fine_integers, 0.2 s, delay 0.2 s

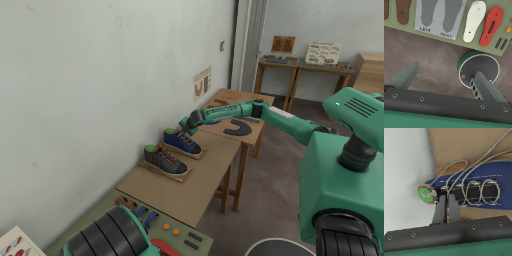R 798 -295 128, 62 -20 -76, -77 6 -64, 5. L 455 533 368, 0 0 -100, 0 -100 0, 110. Base. Camera 314 599 817, 35 -76 -54, -91 -41 -2
79764,-29540,12784,-17484,19944,-8389,547,45538,53274,36754,31395,8,-39,11000,0,0,0

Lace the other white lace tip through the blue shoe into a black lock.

79988,-29454,12674,-17528,18915,-6778,0,45563,53260,36753,31406,8,-25,11000,-4,-16,1
